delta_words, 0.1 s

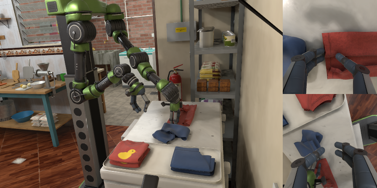R -37 446 1118, 13 99 -6, -82 14 55, 25, tips 0 -22 145, 12 20 147, -12 20 146. L 159 580 1206, 1 100 5, 46 -5 88, 28, tips 0 24 145, 12 -22 146, -12 -22 146. Base. Camera 598, -3 30 95, 100 9 0

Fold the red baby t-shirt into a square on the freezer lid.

R right 0 close 1t500500500i500500500m500501500 L right 2 down 2 away 4 tipaway 0 close 8t500497500i500503500m500503500 B500500500
